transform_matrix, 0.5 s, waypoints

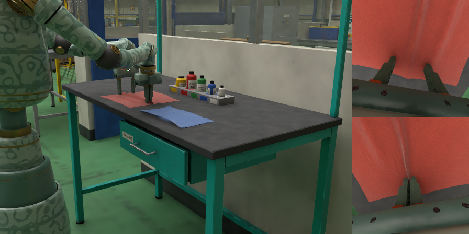R 531 -137 873, 1 0 -100, 100 -3 1, 3. L 536 74 877, 0 0 -100, -100 2 0, 60. Base. Camera -307 -1533 1242, 56 79 -26, 82 -58 0
right matrix: 0.025 1.000 0.006 0.531 1.000 -0.025 -0.001 -0.137 -0.001 0.006 -1.000 0.873; gripper: 0.003
left matrix: -0.022 -1.000 -0.002 0.536 -1.000 0.022 0.001 0.074 -0.001 0.002 -1.000 0.877; gripper: 0.060
base: 0.000 0.000 0.000

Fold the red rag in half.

right matrix: 0.026 1.000 0.004 0.530 1.000 -0.026 0.000 -0.138 0.000 0.004 -1.000 0.870; gripper: 0.006
left matrix: -0.022 -1.000 0.000 0.536 -1.000 0.022 0.000 0.075 0.000 0.000 -1.000 0.870; gripper: 0.046
